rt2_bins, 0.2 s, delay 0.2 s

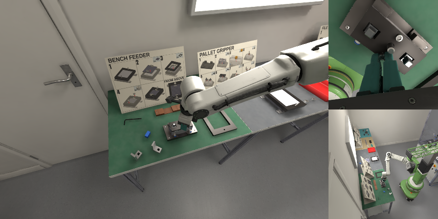R 764 -34 72, 0 0 -100, 71 -70 0, 8. Base. Head -22 50. Camera 513 167 569, 59 -23 -77, -37 -93 0

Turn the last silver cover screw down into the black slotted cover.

0 127 131 128 128 128 38 255 128 128 128 128 128
